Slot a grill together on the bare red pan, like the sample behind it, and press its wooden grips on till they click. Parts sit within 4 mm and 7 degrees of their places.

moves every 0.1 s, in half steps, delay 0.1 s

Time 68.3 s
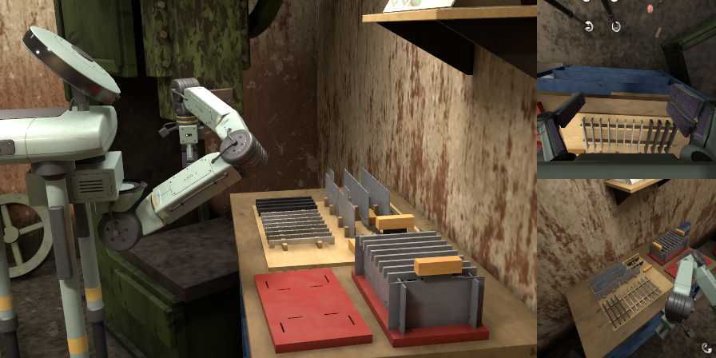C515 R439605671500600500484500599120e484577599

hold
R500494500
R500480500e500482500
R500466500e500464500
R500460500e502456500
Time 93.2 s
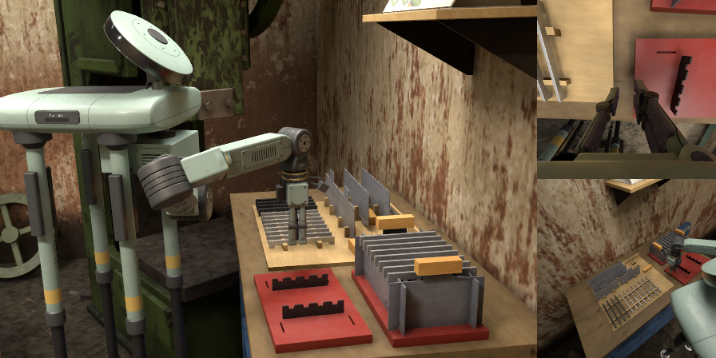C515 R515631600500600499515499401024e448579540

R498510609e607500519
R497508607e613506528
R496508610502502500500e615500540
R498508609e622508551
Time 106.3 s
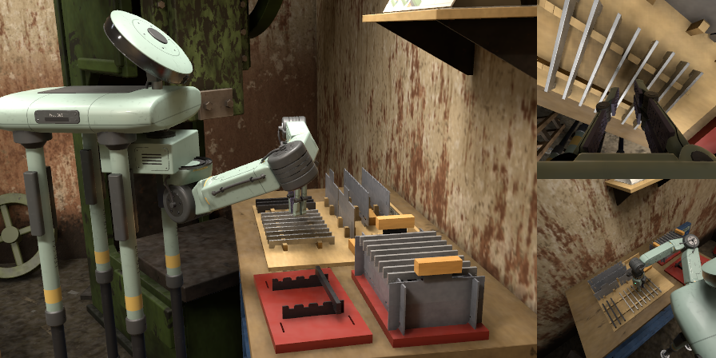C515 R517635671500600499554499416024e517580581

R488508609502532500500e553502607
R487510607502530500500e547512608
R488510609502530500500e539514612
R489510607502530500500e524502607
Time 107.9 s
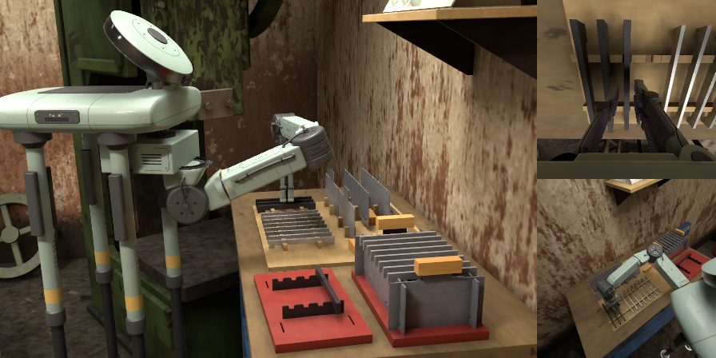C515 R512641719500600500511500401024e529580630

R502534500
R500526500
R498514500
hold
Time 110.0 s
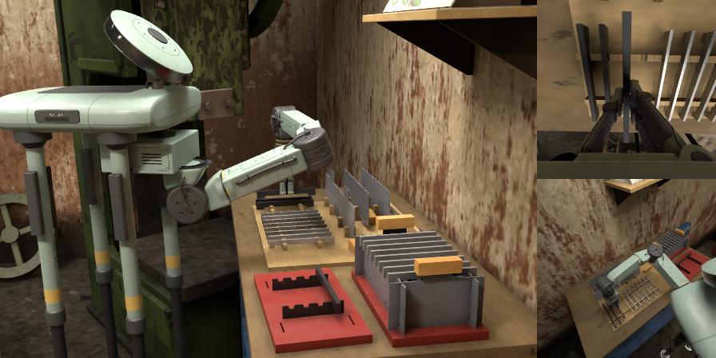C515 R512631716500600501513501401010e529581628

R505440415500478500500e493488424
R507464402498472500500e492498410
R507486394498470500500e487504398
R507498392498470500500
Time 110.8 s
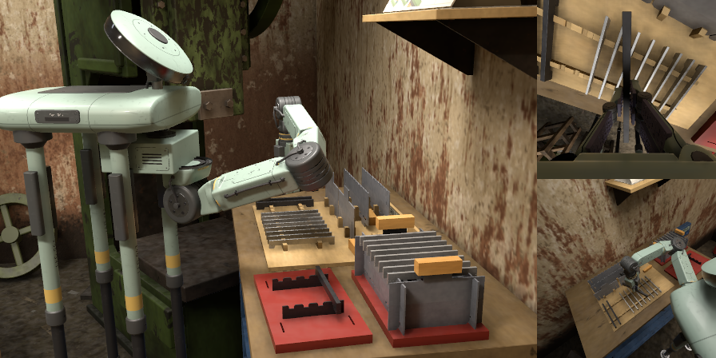C515 R515622672501600501553500415010e521585584

R505508392498470500500e430500391
R507508392498470500500e419498395
R506508390498470500500e412504399
R506508390500470500500e401504407
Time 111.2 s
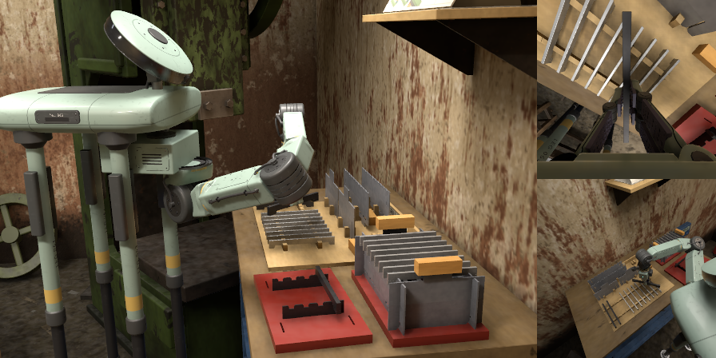C515 R516624652500600500568500427010e509585567

R506508390500470500500e389498414
R507506394498470500500e392498428
R508506392498470500500e394506440
R507508392498470500500e391502451
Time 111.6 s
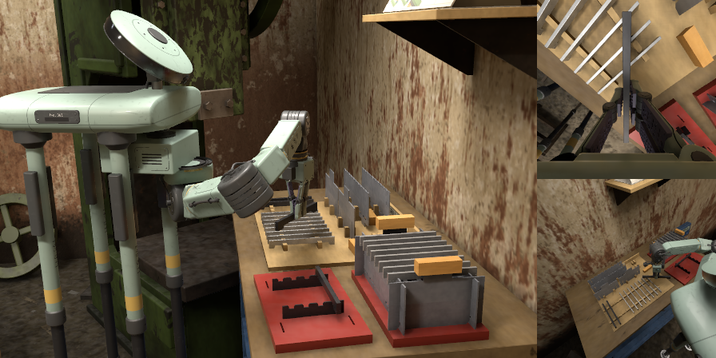C515 R518626629500600501583500444010e487586549

R508508390498470500500e386494460
R507506392498470500500e391492469
R508506390500470500500e401502477
R507508392500470500500e409500486
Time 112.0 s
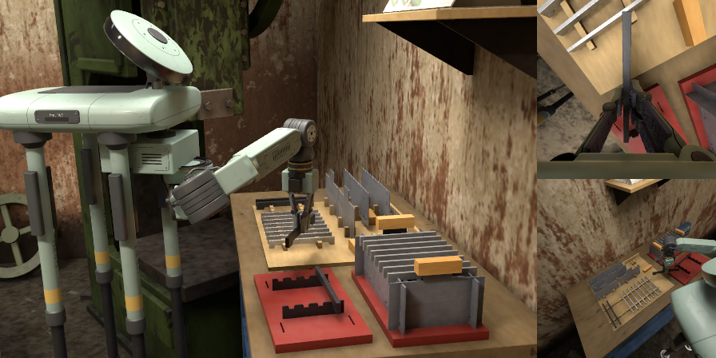C515 R519628605500600501593500464010e463586540

R508508392498470498500e422504491
R508506392498470498500e429500495
R509506393498470500500e442504497
R507508392498470500500e449494503
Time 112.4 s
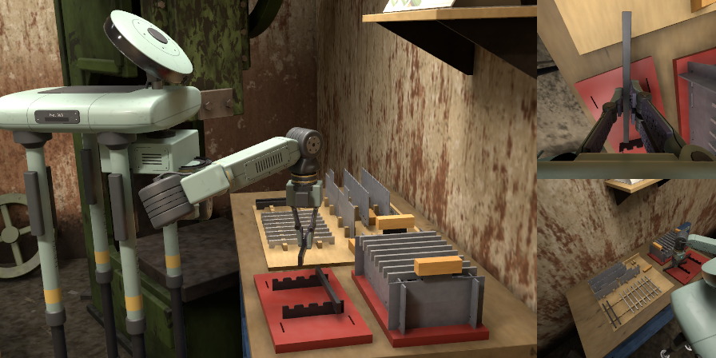C515 R521630579500600501599500487010e443588537

R508512392500470500500e459504501
R507512396500470498500e471516498
R507516410498474498500e476504501
R506520427498480498500e482492504
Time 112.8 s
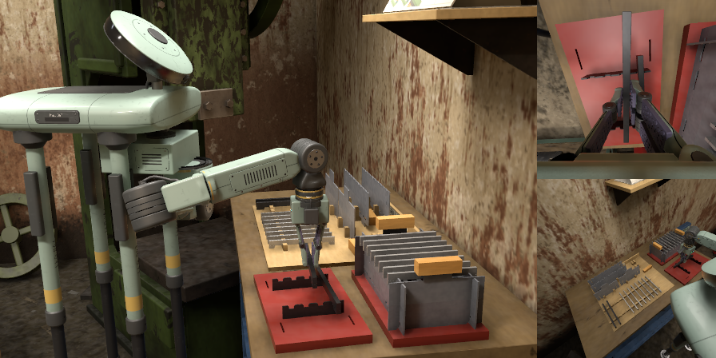C515 R522633560500600501600500506010e437590537

R506518452498486500500
R504518472498492500500
R504512491
hold
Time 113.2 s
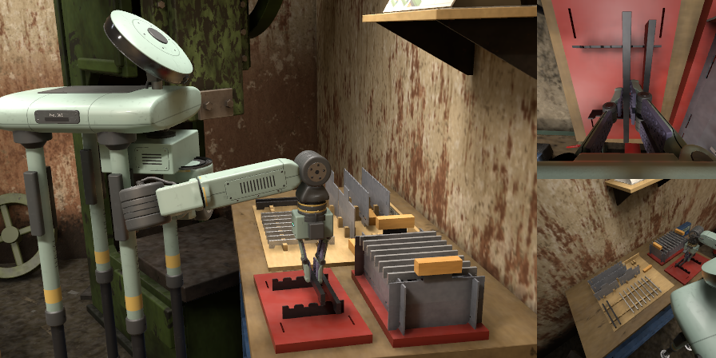C515 R523637550500600500599500515010e434590537

hold
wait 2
R500500502
R500504502
R500506502
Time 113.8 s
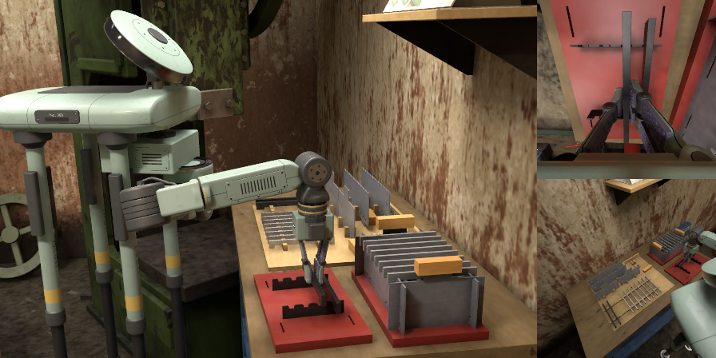C515 R523637550500600500599500515010e435590537

R500508500
R498508500
R498508500
R500508500
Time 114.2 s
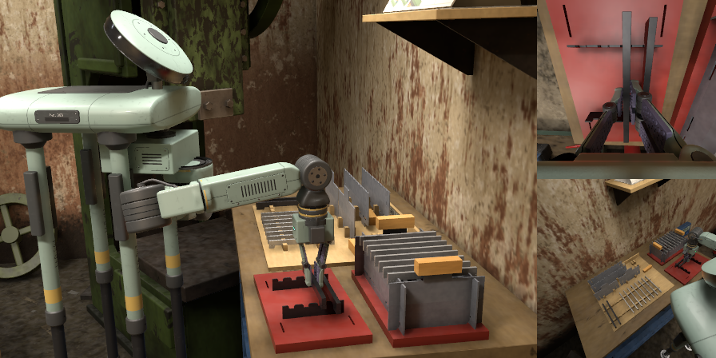C515 R523640551500600500599500515010e434591537

R500508500
R500506500
R500506500
R500508500
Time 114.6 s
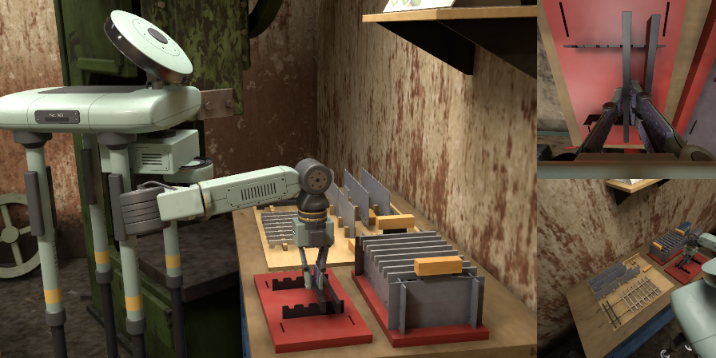C515 R523641551500600500599500515010e434592536

R500508500
hold
hold
R500498500
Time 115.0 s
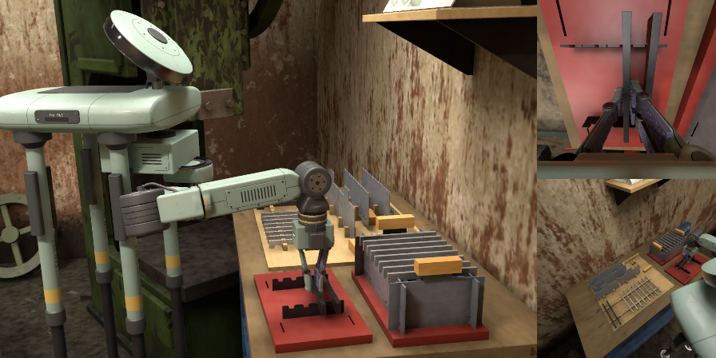C515 R523643551500600500599500515010e434593536

hold
hold
hold
R500500500500500500510
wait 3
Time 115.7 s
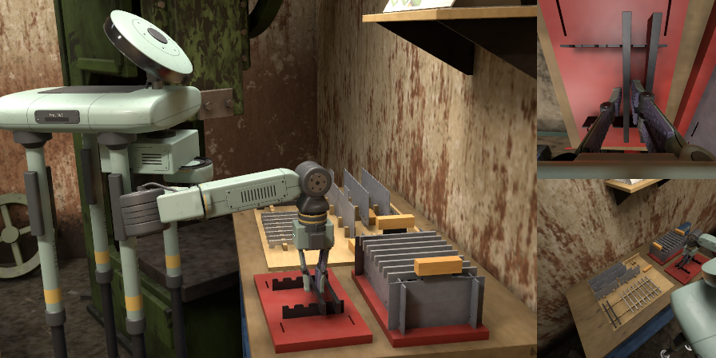C515 R523643551500600500599500515019e434593536

R500494500
R500480500
R499458504
R500432516500504500500
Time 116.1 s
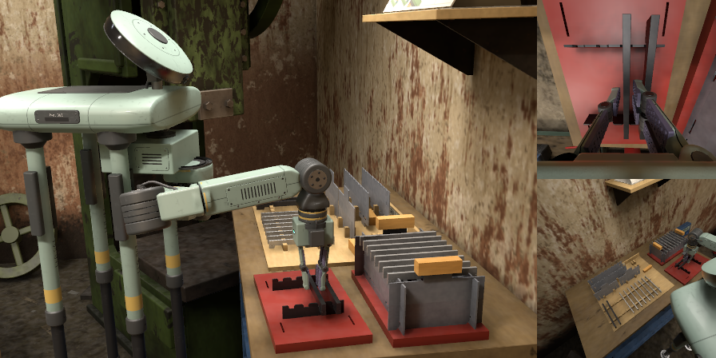C515 R523640551500600500599500515020e434592537

R498426537500510500504
R495442571500518500500
R493472596500526500500
R493490606500528500500
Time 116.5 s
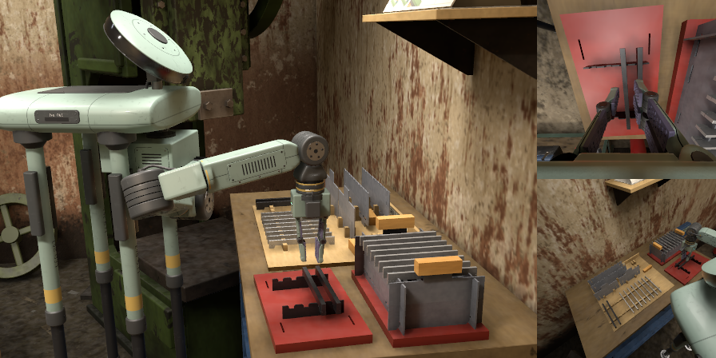C515 R522626564500600499600500503024e436582539

R492500610502528502500
R492506610502528502500e538486504
R494510610502530500500e546492502
R494512610502530500500e559504499
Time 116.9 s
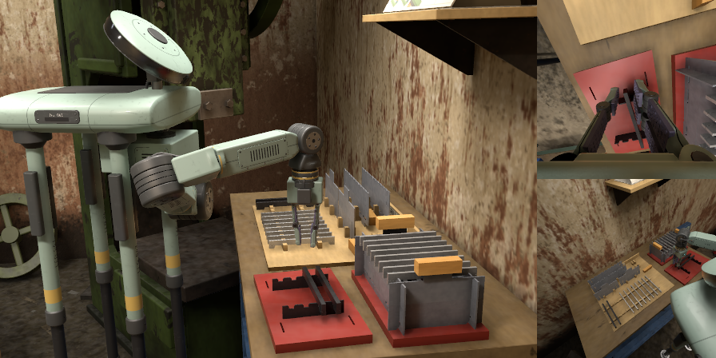C515 R520627585500600499599500485024e441577541

R492510608502528500500e566498504
R492510610502528500500e577502505
R494510610502530500500e589502513
R493510608502530502500e597504519
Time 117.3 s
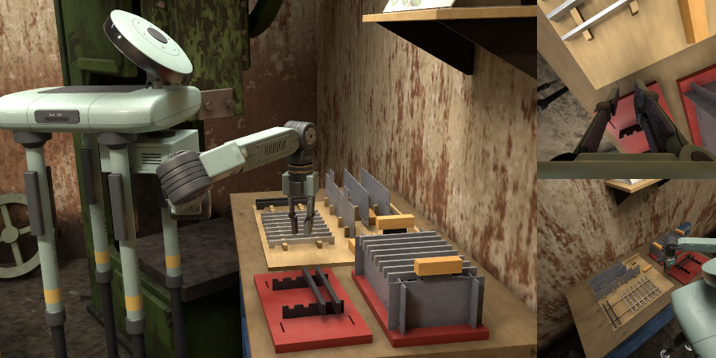C515 R519629608500600499593499464024e455576542

R492508610502528502500e606508525
R492508608502528500500e616518533
R493510608502528500500e617516546
R493510608502530500500e610504559
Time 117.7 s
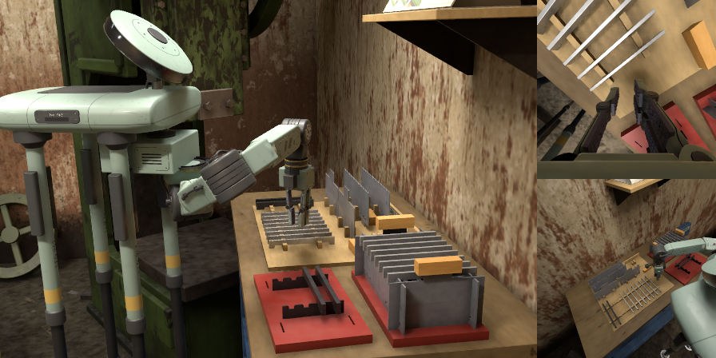C515 R517631631500600500584500446024e478578547

R493510608502530500500e608506570
R493508608502528500500e604506579
R494510610502528500500e598506591
R492508608500530500500e587502597
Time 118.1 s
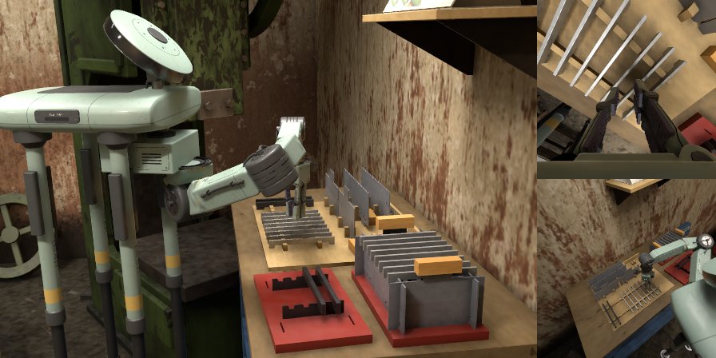C515 R516633657500600500569500427024e506579568

R493508606500530500500e578504599
R493508608502530500500e568506604
R493510608502528500500e560512605
R493510608502528500500e549506610
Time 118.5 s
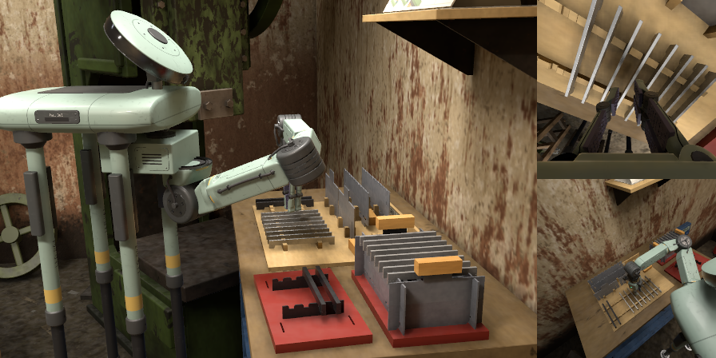C515 R514635677500600500554500416024e518579584

R493508606502528500500e543514609
R493508608502530500500e535518611
R493510608502530500500
R493510608502528498500
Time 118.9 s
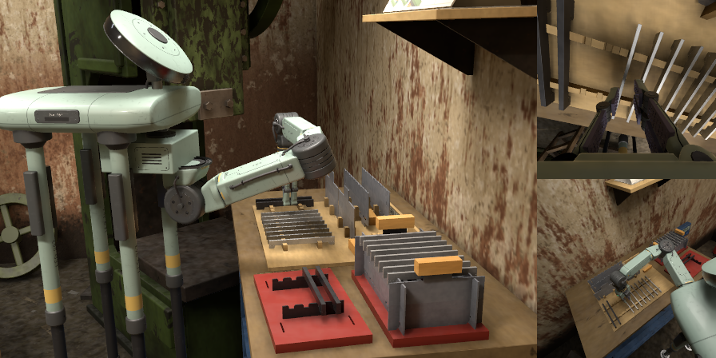C515 R512637703499600500533500405024e529582614

R495508604502528498500
R495508595502526500500
R498508580502522500500
R498508556502514500500
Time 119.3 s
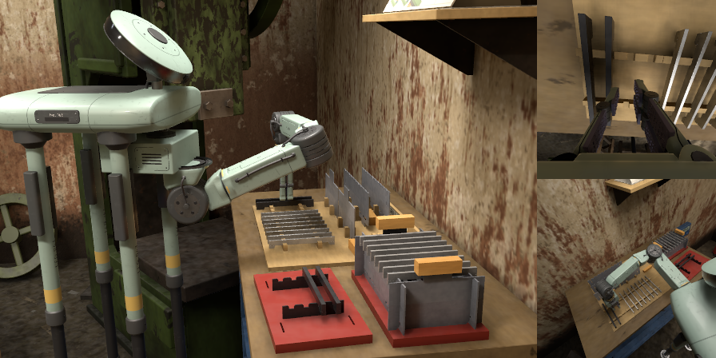C515 R511639721500600499516499401024e528580631

R501506533502508500500
hold
hold
hold
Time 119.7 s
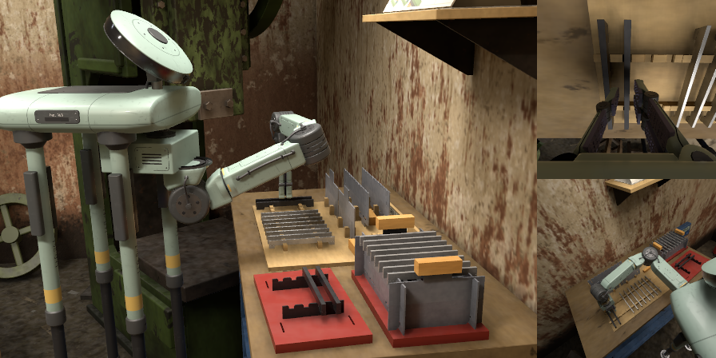C515 R511640728500600500511500401024e527580639

R500500500
R500506500
R500522500
R502534500
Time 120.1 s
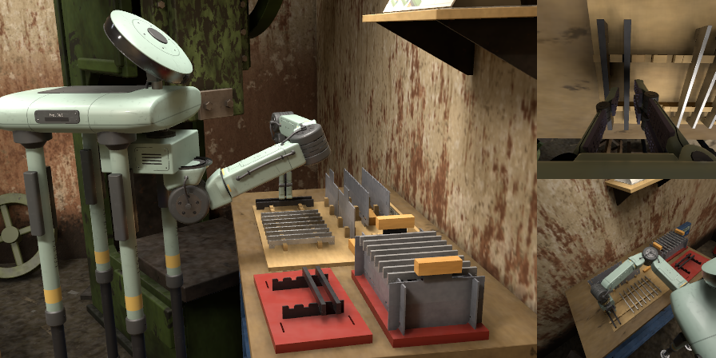C515 R511642727500600500511500401024e528581638

R502534500
R500526500
hold
hold
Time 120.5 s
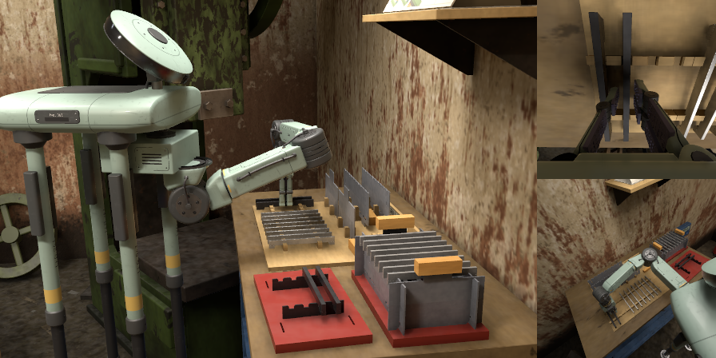C515 R511647727500600500511500401024e528583639

R500500500500500500476
hold
hold
hold
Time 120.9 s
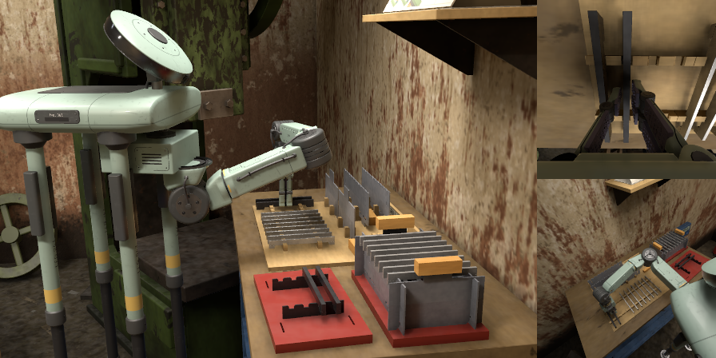C515 R511647727500600500511500401010e529583639

hold
hold
hold
hold
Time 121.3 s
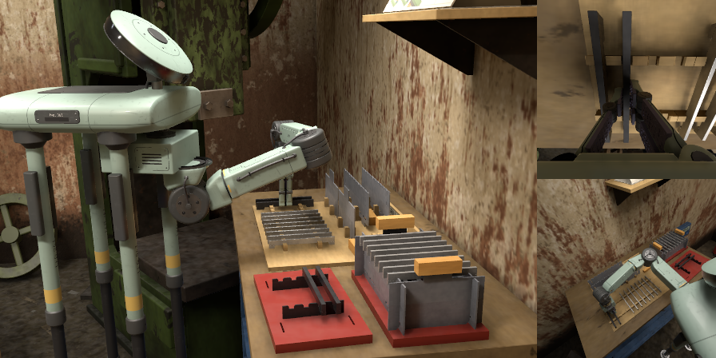C515 R511647727500600500511500401010e529583639

hold
hold
R500482500
R500460498
R499428494e499492494
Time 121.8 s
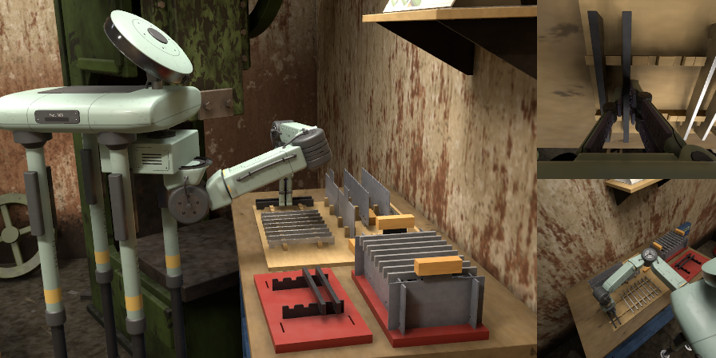C515 R511645727500600500511500401010e528582638

R499406486500498500500e500498492
R501400467500492500500e498486474
R502412446500486500500
R503430421500480498500
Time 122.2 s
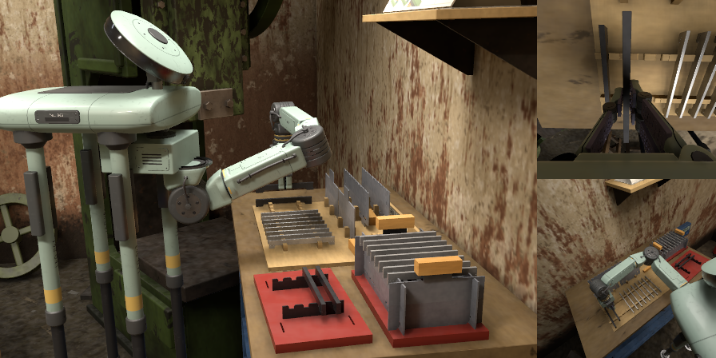C515 R511629724500600500514501401010e528580636

R501456405498476500500
R503478393498472500500
R502496391498470500500e495510397
R502506389498470500500
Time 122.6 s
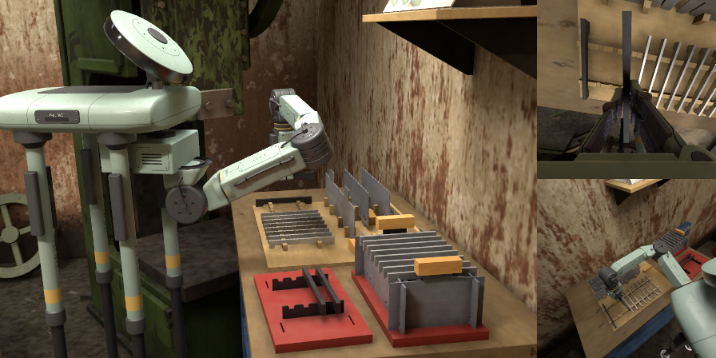C515 R511618702501600501533501406010e527578613

R502508389498472500500
R502510391498472500500e480526394
R503510393498472502500e463510389
R502510389498472502500e451510384
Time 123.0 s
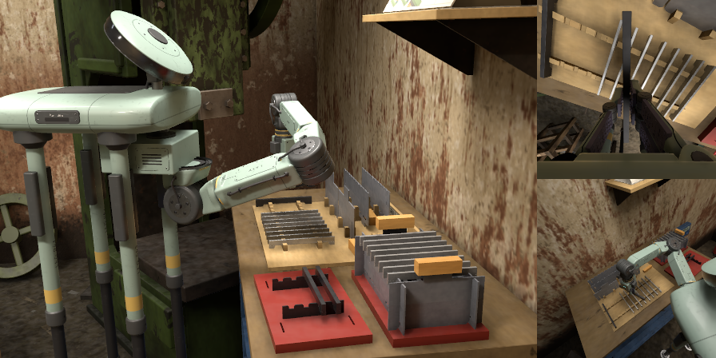C515 R512620679501600501552500415010e522583589

R502510389498472500500e440508386
R503510393498472500500e433510394
R503508393498472500500e414500392
R502508391498472500500e401496397
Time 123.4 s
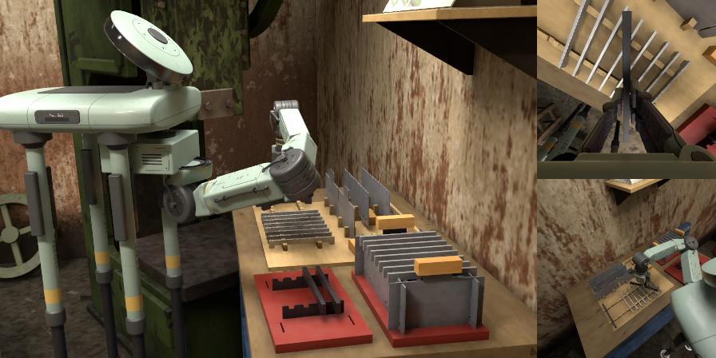C515 R512622659500600500567500425010e512585571

R502508391498472500500e395500407
R504508390500472500500e382500414
R503508393500472500500e383506426
R501508393498472500500e382506440
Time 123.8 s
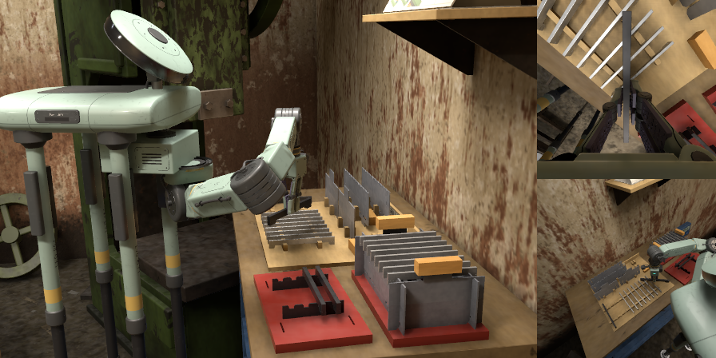C515 R513625635500600501581500441010e490585551

R503508393498472500500e377496454
R503508393498472500500e378492466
R502508391498470500500e381496473
R502508391500470500500e396508482
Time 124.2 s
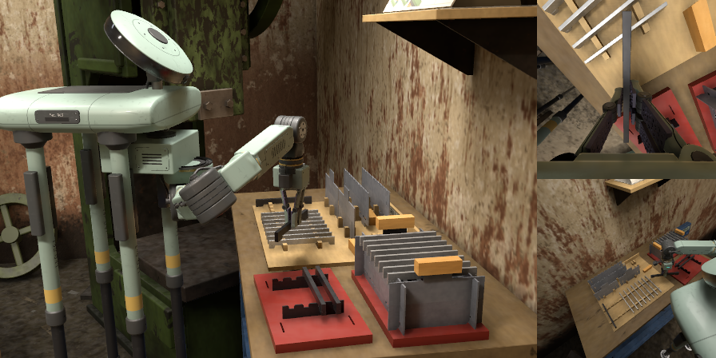C515 R513627613500600500591500459010e464586540

R505508392500472500500e406506490
R505508392498474498500e414498499
R503508393498472498500e425500503
R503508393498472498500e435500504
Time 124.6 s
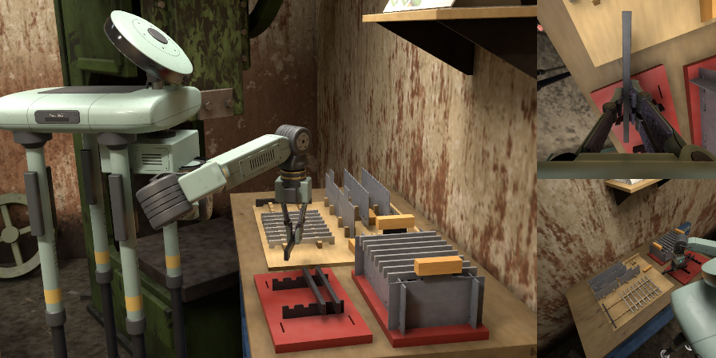C515 R514629589500600501598500479010e442588537

R505510392498472500500e450500505
R505510394498472500500e456498506
R505514394498472500500e462496506
R504516409498476498500e476506503
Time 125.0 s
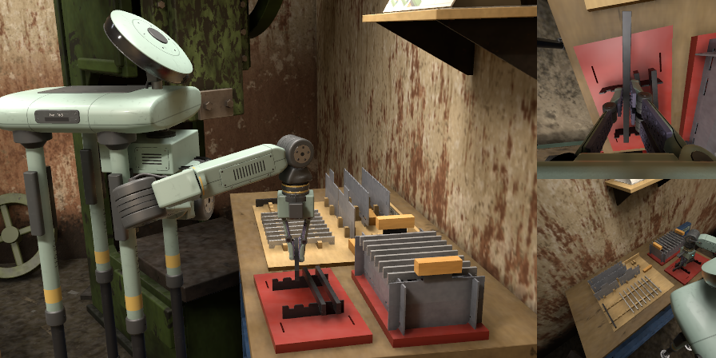C515 R514631566500600501600500499010e430588538

R502518426498480498500e487522497
R503520450500486500500e495522495
R503520475500492500500
R502512491
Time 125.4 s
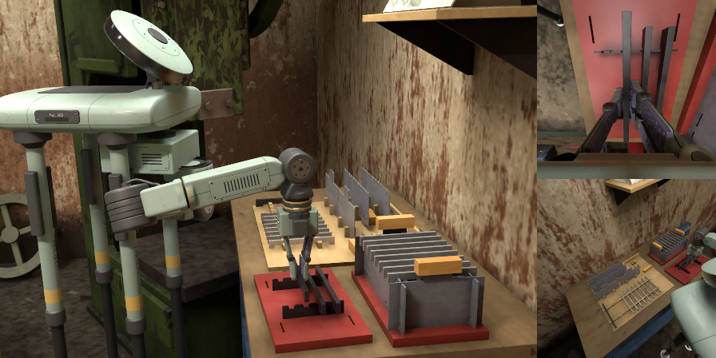C515 R514636550500600501599500514010e426591538

R502502498
hold
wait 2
R500500502
R500504502498500500500
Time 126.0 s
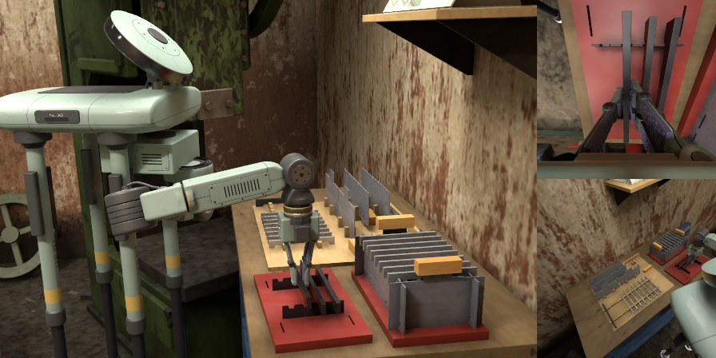C515 R515637549500600500599500516010e426593538

R500508502
R500508500
R500508500
R500508500
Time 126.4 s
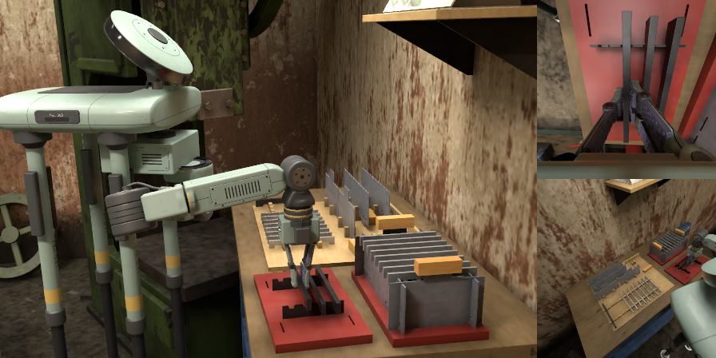C515 R515639549500600499599500516010e427593538

R500508500
R500506500
R500506500
R500508500
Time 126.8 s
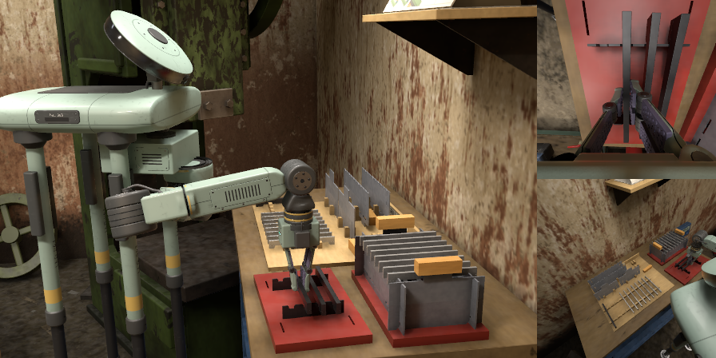C515 R515641549500600499599500516010e426594537

R500508500
R500508500
hold
R500504500
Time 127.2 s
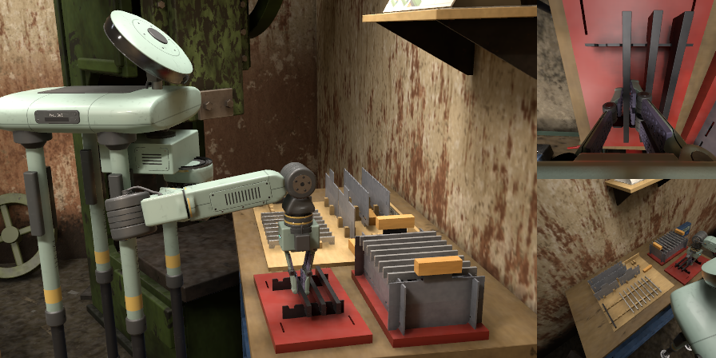C515 R515643549500600500599500516010e426595537

hold
hold
R500498500
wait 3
R500500500500500500510
hold
hold
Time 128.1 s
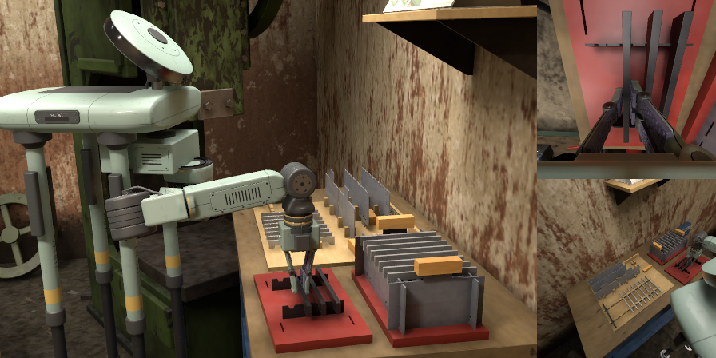C515 R515643549500600500599500515012e426595537

hold
R500496500
R500482500
R499458504
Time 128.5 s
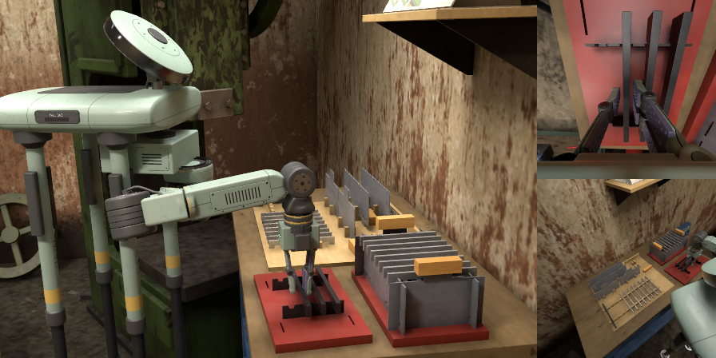C515 R515642549500600499599500515020e426595537

R500430516500504500500
R498416537500510500504
R498424566500516500500
R497448587500520500500
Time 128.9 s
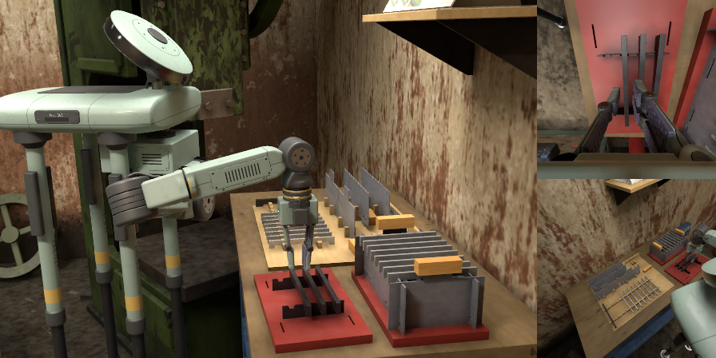C515 R515627555500600499599500511023e427588539

R498474601500524500500
R498492609502528500500
R498504609502528502500e535480502
R497510607502526502500e545486500
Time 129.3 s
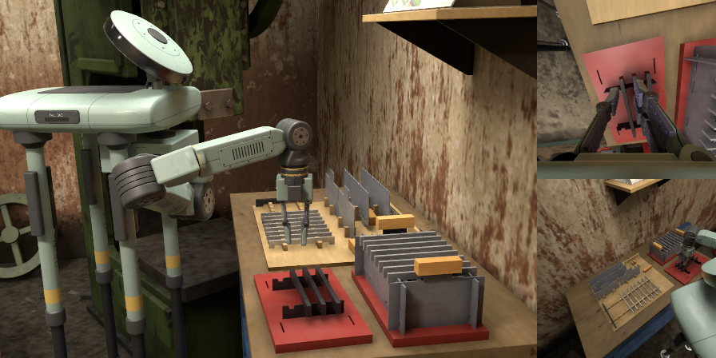C515 R514622576500600499600499492024e431578542

R497512607502526500500e551486501
R496512612502528500500e566492500
R498512609502528500500e582504498
R498514609502528500500e593504504
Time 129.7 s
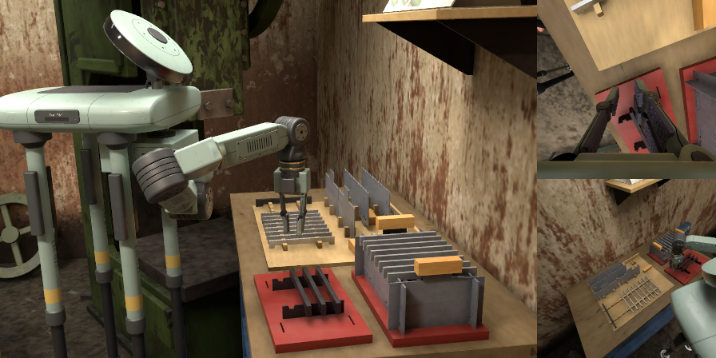C515 R513625602500600499596499470024e447575542

R498512609502526500500e607508509
R496510612502526500500e613504518
R498512609502528502500e617504529
R497512607502528502500e626514539
